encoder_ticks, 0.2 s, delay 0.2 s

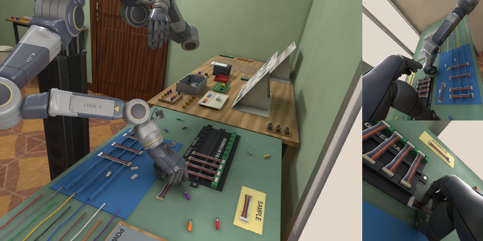R joints 76 54 -112 104 21 -53 51, 467 -251 -5, 2 0 -100, 100 -2 2, 2, tips 17 35 106, 19 59 108, 7 45 63, -10 42 57, -22 42 51. L joints 47 75 -43 144 95 -84 27, 248 40 319, 10 -24 -97, -37 89 -26, 96, tips 15 12 123, 21 -106 124, 4 -106 125, -13 -107 122, -28 -104 102. Torso joints 583. Base. Camera 634 -815 490, -25 87 -44, 94 33 12
2916,2668,776,3226,2284,1441,2626,2,17,35,106,19,59,108,7,45,63,-10,42,57,-22,42,51,2577,2896,1560,3687,3132,1096,2353,96,15,12,123,21,-106,124,4,-106,125,-13,-107,122,-28,-104,102,583,0,0,2048

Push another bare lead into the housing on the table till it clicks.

2902,2654,777,3223,2271,1431,2634,0,20,54,94,22,40,95,7,45,63,-11,43,56,-22,41,51,2579,2894,1560,3685,3133,1096,2349,96,15,12,123,21,-106,124,4,-106,125,-13,-107,122,-28,-104,102,583,0,0,2048
